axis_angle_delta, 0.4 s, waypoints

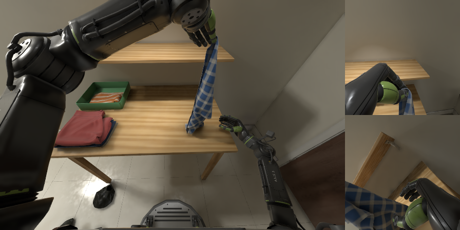R 511 -272 129, 34 94 2, 94 -34 0, 47, tips 15 16 124, 21 78 125, 4 78 125, -12 78 122, -28 80 109. L 535 -131 512, 36 -61 -71, -93 -20 -30, 0, tips 15 -41 125, 17 -51 126, 4 -46 125, -13 -47 122, -27 -49 110. Base. Head 0 46. Camera 103 -2 605, 70 0 -72, 0 -100 0

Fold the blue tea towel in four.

right position: 0.9 0.7 -0.6; rotation: -0.77 -0.38 -0.51 0.1; gripper: 4.7; thumb: 0.0 0.0 0.0; index: 0.0 0.0 0.0; middle: 0.0 0.0 0.0; ring: 0.0 0.0 0.0; little: 0.0 -0.1 0.0
left position: 1.0 1.1 5.6; rotation: -0.46 -0.26 -0.85 9.0; thumb: 0.3 -2.5 -1.1; index: 0.2 1.4 -0.5; middle: 0.0 0.6 -0.3; ring: 0.0 -0.1 0.0; little: 0.0 -0.1 0.0
base: 0.0 0.0 0.0
